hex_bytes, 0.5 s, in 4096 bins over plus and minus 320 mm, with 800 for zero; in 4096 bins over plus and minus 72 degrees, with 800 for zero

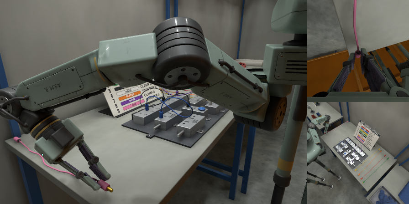R -134 302 373, 67 72 -17, 55 -33 77, 15. Base. Camera 362, -1 31 95, 100 2 0

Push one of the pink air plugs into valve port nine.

87791269E84892C789FFF800800800
